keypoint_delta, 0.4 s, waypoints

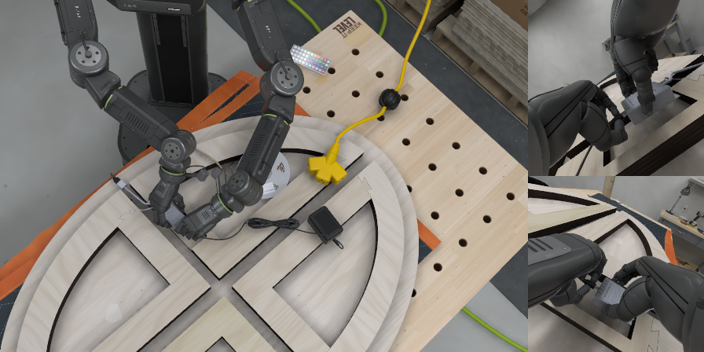R -126 1565 537, 24 94 -23, -68 -1 -74, 34, tips 12 16 105, 19 63 105, 5 62 106, -9 36 47, -18 35 42. L -102 1575 504, -43 89 -15, 69 43 58, 2, tips 14 -26 91, 16 -43 91, 6 -38 52, -8 -36 47, -18 -35 43. Camera 1643, 6 92 38, 100 -6 0

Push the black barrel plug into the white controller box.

R500500500490500489510500511t503532489i499484496m499484495r500500500l500500500 L495500504498499498504503504t501494498i501506496r500500501l501500501
